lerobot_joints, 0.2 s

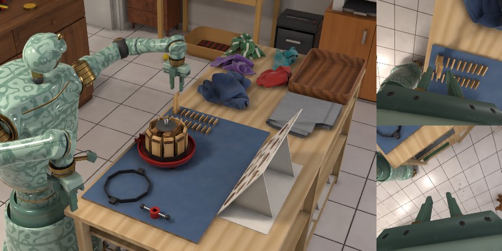R joints 145 52 -114 81 -114 129 -93, 536 -370 293, 0 1 -100, 95 -30 0, 34. L joints 136 99 -108 101 -141 133 44, 372 570 138, -1 0 -100, 100 1 -1, 34. Torso joints 215. Base. Camera 1311 -1154 1297, -37 73 -57, 89 46 1
{"right_j1.pos": 144.9, "right_j2.pos": 52.0, "right_j3.pos": -113.7, "right_j4.pos": 80.8, "right_j5.pos": -113.8, "right_j6.pos": 129.5, "right_j7.pos": -92.9, "right_grip.pos": 31, "left_j1.pos": 136.4, "left_j2.pos": 98.9, "left_j3.pos": -108.1, "left_j4.pos": 101.0, "left_j5.pos": -141.0, "left_j6.pos": 132.9, "left_j7.pos": 44.3, "left_grip.pos": 31, "t1.pos": 215.4, "forward.pos": 0.0, "left.pos": 0.0, "turn_left.pos": 0.0}

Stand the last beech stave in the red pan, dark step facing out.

{"right_j1.pos": 144.9, "right_j2.pos": 51.9, "right_j3.pos": -113.7, "right_j4.pos": 80.8, "right_j5.pos": -113.8, "right_j6.pos": 129.5, "right_j7.pos": -92.9, "right_grip.pos": 31, "left_j1.pos": 136.3, "left_j2.pos": 99.3, "left_j3.pos": -109.6, "left_j4.pos": 101.2, "left_j5.pos": -139.6, "left_j6.pos": 130.1, "left_j7.pos": 46.2, "left_grip.pos": 31, "t1.pos": 215.4, "forward.pos": 0.1, "left.pos": -0.1, "turn_left.pos": 0.0}
